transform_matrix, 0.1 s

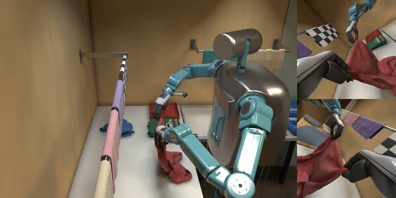R 409 -113 250, 20 24 -95, 60 74 31, 0, tips 14 44 122, 21 57 125, 4 56 124. L 409 128 252, 16 -27 -95, -48 82 -31, 0, tips 15 -44 122, 20 -57 125, 5 -56 124. Base. Camera 467 1136 986, 0 -89 -45, -100 0 0
right matrix: -0.775 0.601 0.195 0.409 0.632 0.738 0.235 -0.113 -0.003 0.306 -0.952 0.250; gripper: 0.000; thumb: 0.014 0.044 0.122; index: 0.021 0.057 0.125; middle: 0.004 0.056 0.124
left matrix: -0.864 -0.479 0.156 0.409 -0.504 0.820 -0.271 0.128 0.002 -0.313 -0.950 0.252; gripper: 0.000; thumb: 0.015 -0.044 0.122; index: 0.020 -0.057 0.125; middle: 0.005 -0.056 0.124
base: 0.000 0.000 0.000

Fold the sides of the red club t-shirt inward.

right matrix: -0.775 0.601 0.194 0.409 0.632 0.739 0.235 -0.113 -0.002 0.305 -0.952 0.250; thumb: 0.017 0.062 0.114; index: 0.020 0.043 0.119; middle: 0.004 0.052 0.123
left matrix: -0.864 -0.479 0.156 0.408 -0.504 0.820 -0.270 0.128 0.001 -0.312 -0.950 0.252; thumb: 0.018 -0.060 0.115; index: 0.020 -0.044 0.120; middle: 0.005 -0.051 0.122
